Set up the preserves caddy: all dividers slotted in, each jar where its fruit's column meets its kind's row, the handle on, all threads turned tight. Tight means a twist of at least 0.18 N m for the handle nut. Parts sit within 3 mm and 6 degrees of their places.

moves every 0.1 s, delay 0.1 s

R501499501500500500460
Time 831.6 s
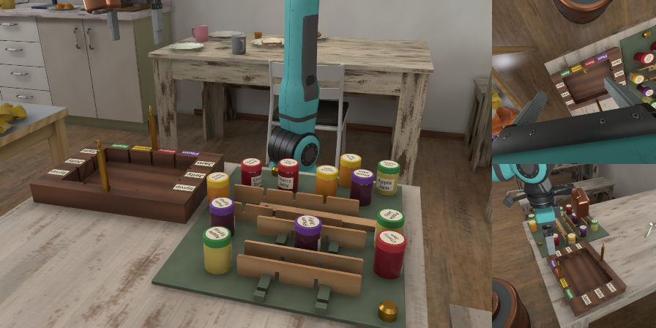C525 R437545512500600500590500456110

R504499498500501500460
R509501494500504500460
R520504486500508500460
R531507478500514500460
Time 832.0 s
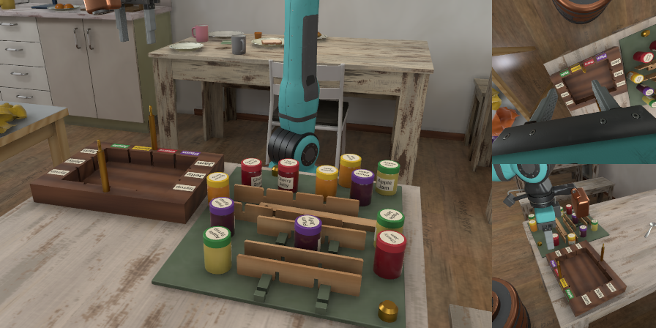C525 R439545511500600500588500453044

R542510469500519500500
R550513463500523500500
R554515459500524500500
R556515458499525500500
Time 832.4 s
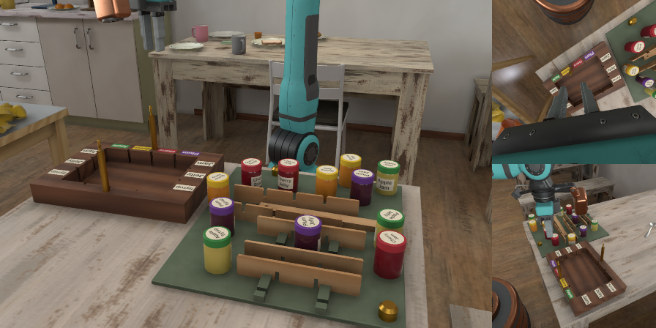C525 R452549500500600501576500435025

R557515458499525500500
R557515458499526500500
R557515458499526500500
R556515458500526500500
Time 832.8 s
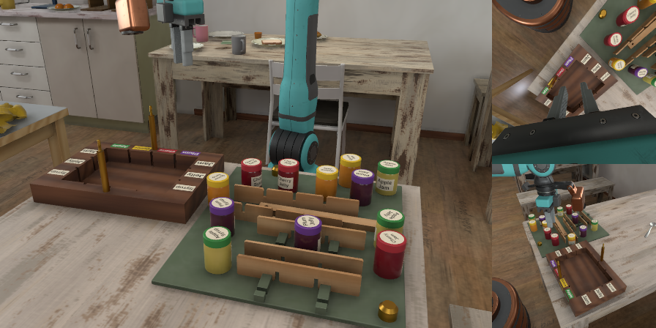C525 R470554487500600500556500417025

R556515458500526500500
R556515458500526499500
R557515458499526499500
R557514458499526499500
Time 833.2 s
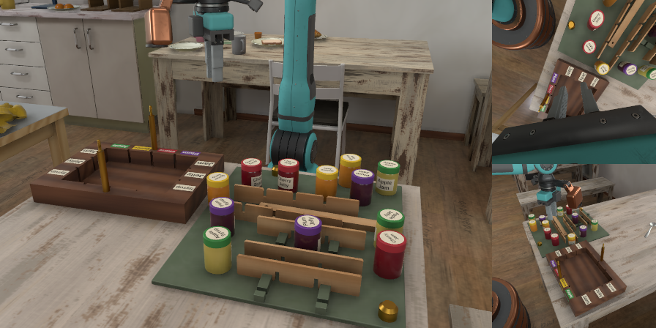C525 R485559476499600501534501406025

R557515458499526500500
R556516457500526500500
R555519458500525500500
R555522458499525499500
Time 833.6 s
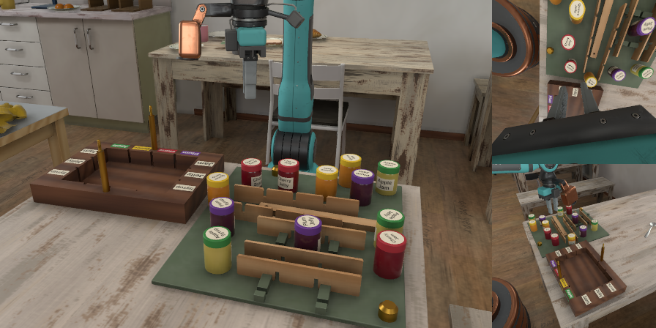C525 R504564461499600501503501400025

R553530460499524499500
R549537463499523499500
R540546470500519499500
R530551478500514500500
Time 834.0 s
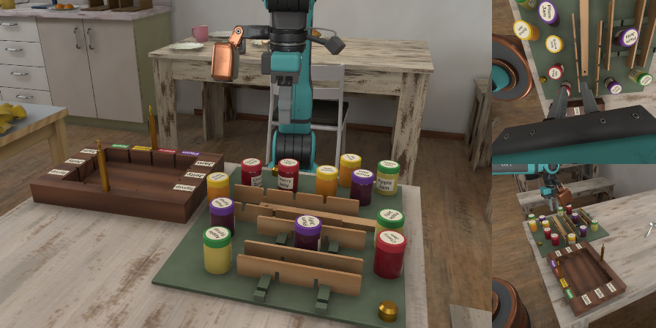C525 R520575449500600500478500402025

R518548488
R509538494499504500500
R503526499
hold
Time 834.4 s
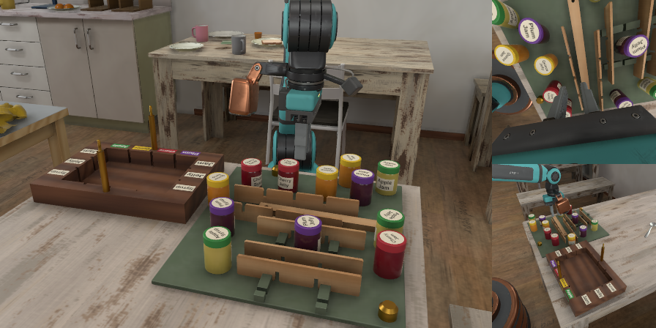C525 R525589445499600500471500404025

R500506501
R500501501
hold
hold
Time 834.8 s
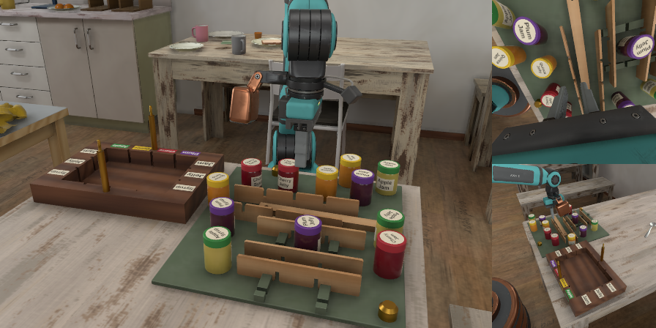C525 R525591445500600500471500404025

hold
hold
hold
R499497502
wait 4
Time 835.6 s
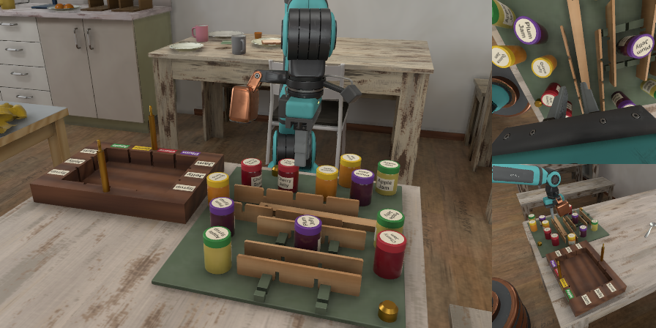C525 R525590445500600500471500404025

R500504502
R499510502
R498522502
R497533503
R498542503
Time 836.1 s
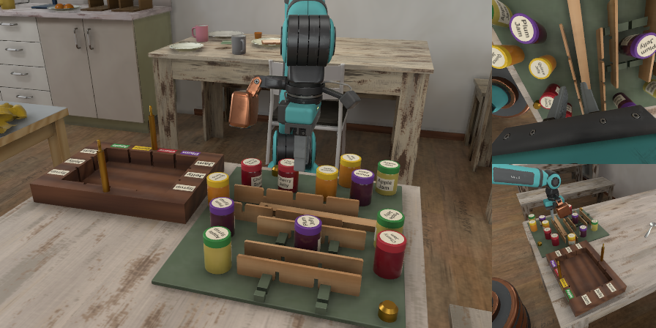C525 R524596446500600500471500404025

R498543502
R499537502
R499527501
R500515502
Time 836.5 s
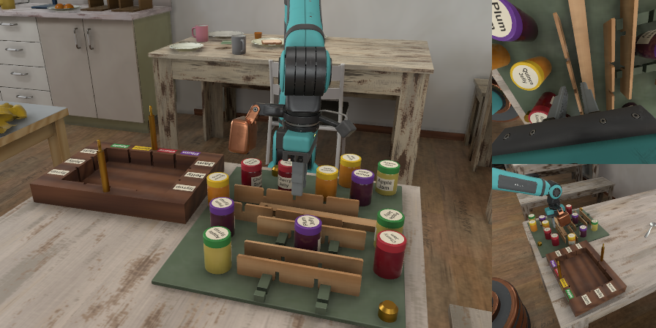C525 R524608446500600500471500404025

hold
hold
R500499501500500500474
hold
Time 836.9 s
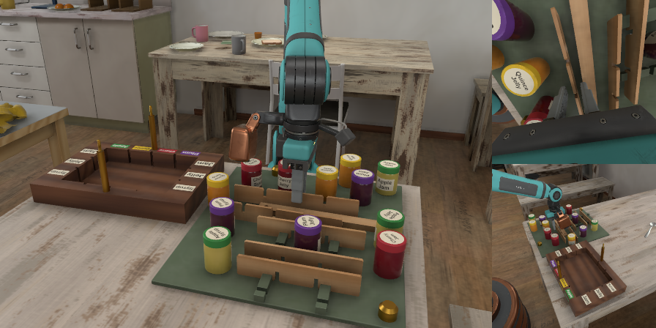C525 R524610446500600500471500404024

hold
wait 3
R499492501
R499484501
R500468501
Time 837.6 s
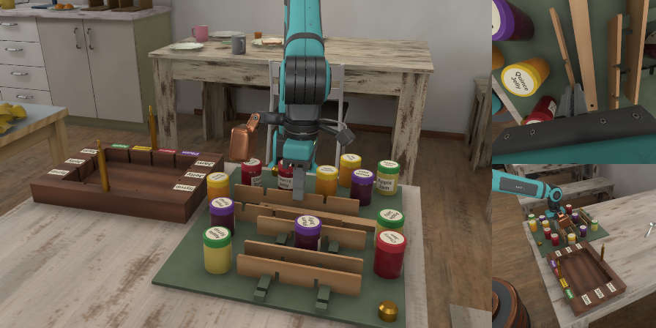C525 R524609446500600500471500404003

R500455501
R498447501
R494449503
R485460505
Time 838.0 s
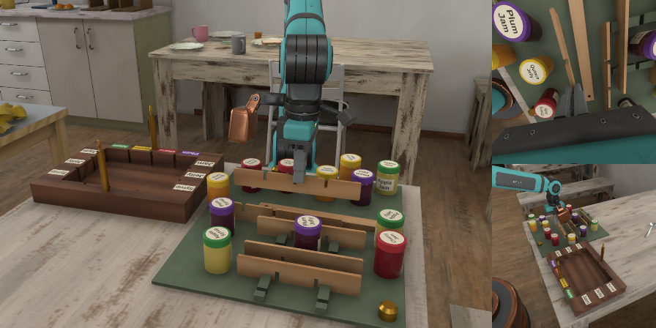C525 R524596446500600500471500404003

R473473508499500500500
R458485512
R445493516498500500500
R436496518497499501500
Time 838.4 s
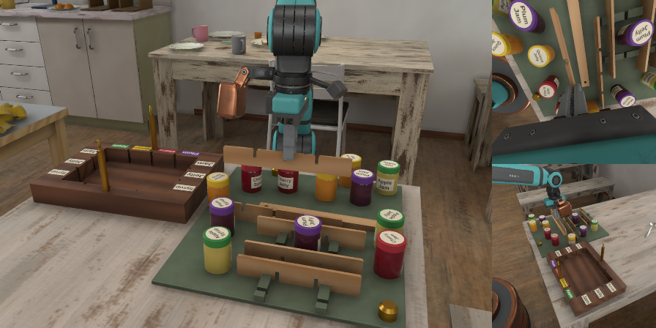C525 R515588448500600499471499404003

R431498520
R429498520497499502500
R429499521497500502500
R429499520497500502500
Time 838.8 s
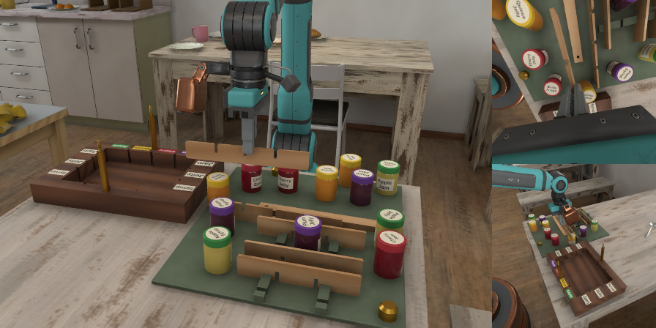C525 R494588454500600496472496404003

R429499520497500502500
R429499520
R428499520497499501500
R428500521
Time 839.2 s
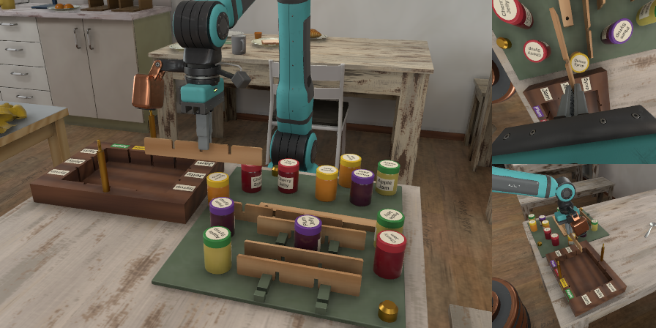C525 R472588459499600493472493404003

R429502520497499502500
R430506520497500502500
R432511519
R442518517498500501500
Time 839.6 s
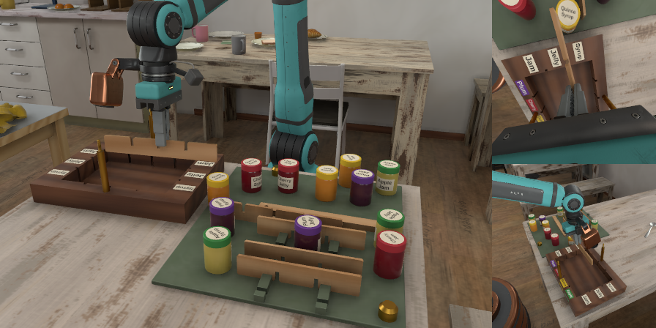C525 R450589465498599490473490404003

R454523513
R471525509499500501500
R485522505
R495515502
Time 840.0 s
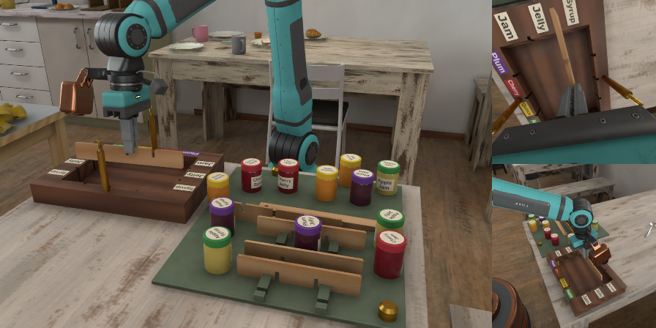C525 R436596469498599489473488404003

hold
hold
hold
hold
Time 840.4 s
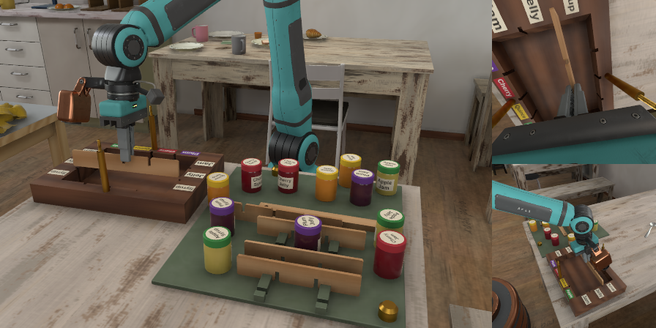C525 R435599469497599488473488404003

hold
hold
hold
R502499500
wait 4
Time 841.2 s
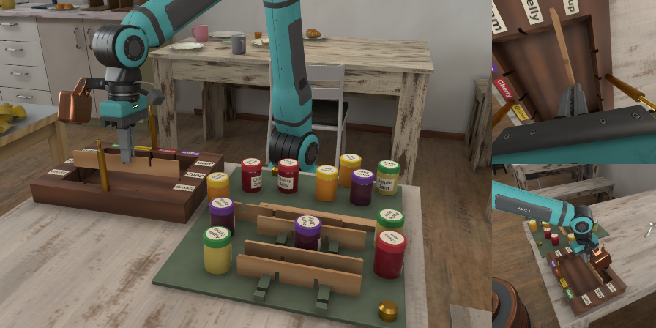C525 R436599469497599488473488404003

hold
R501500500
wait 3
R501501501
R501503501
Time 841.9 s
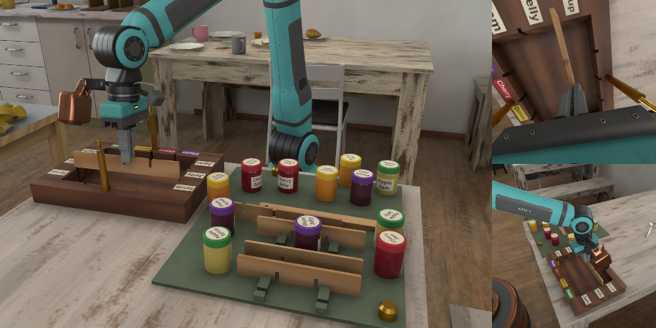C525 R436600469497599488473488404003

R501504501
R501504501
R501502502
R501501503
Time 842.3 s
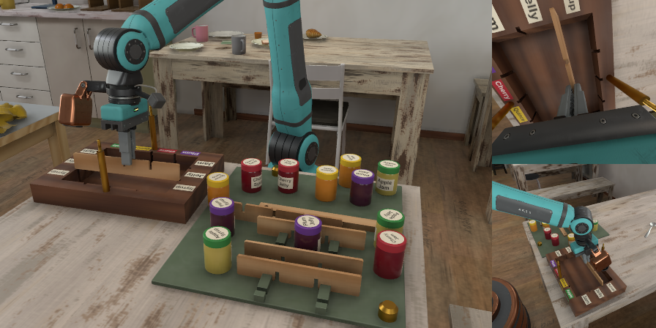C525 R436601469496599488473488404003

R501502503
R501502503
R501503502504500499500
R501504500507500498500
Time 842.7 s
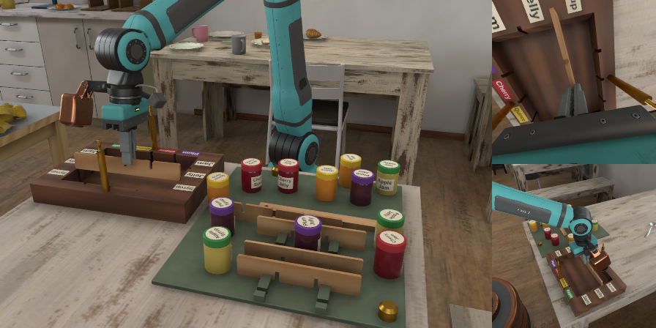C525 R436602469497599489473488404003

R500503499510500498500
R500503498510500497500
hold
hold
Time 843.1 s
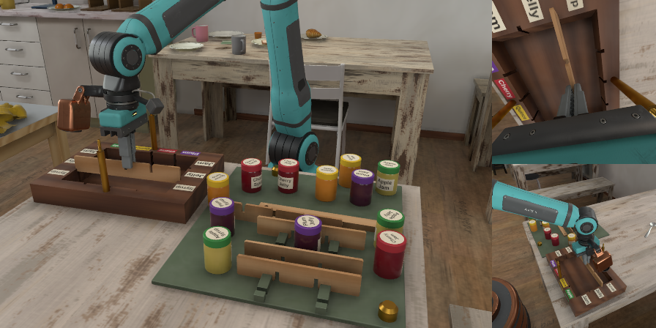C525 R436603469499600498473498404003

hold
hold
hold
R501502501
R501506501
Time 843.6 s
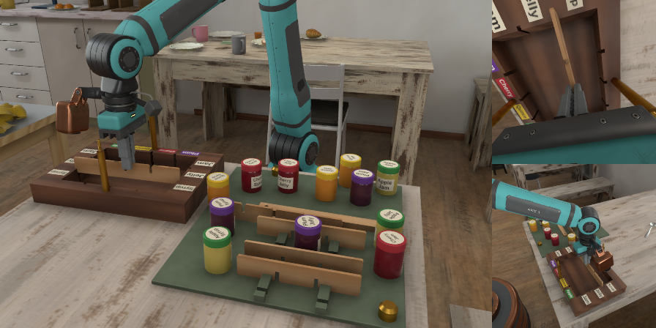C525 R436603469500600500473500404003

R501512501
R501516500
R501516500
R501514500
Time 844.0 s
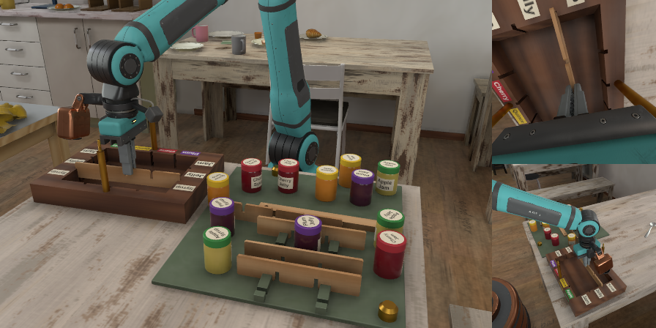C525 R436608469500600500473500404003

hold
hold
hold
hold
R501500501500500500517
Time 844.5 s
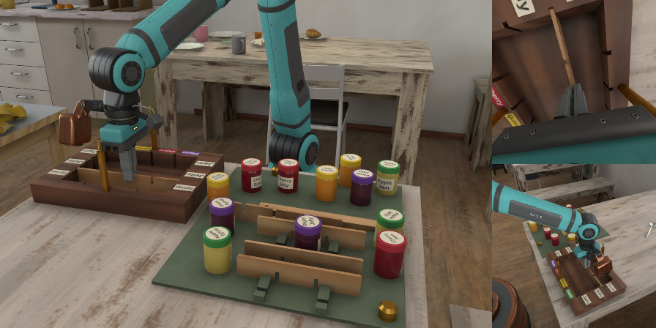C525 R436610469500600500473500404003

hold
hold
hold
hold
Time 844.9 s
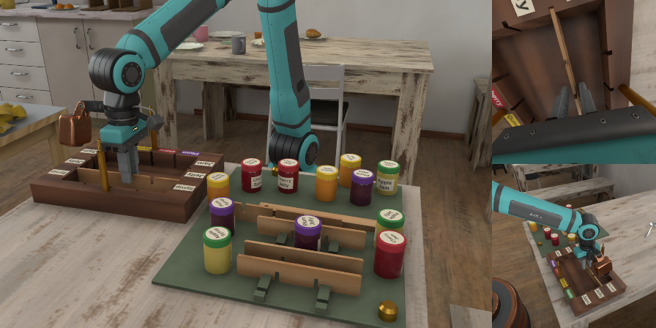C525 R436610469500600500473500404020

R500499500
hold
hold
hold
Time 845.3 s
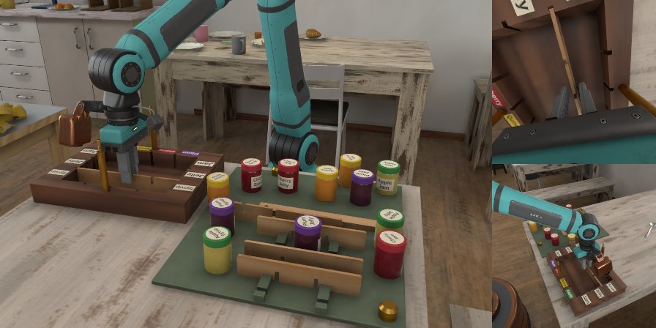C525 R436610469500600500473500404020

R501491501
R502482500
R505466498
R511454495500500500506
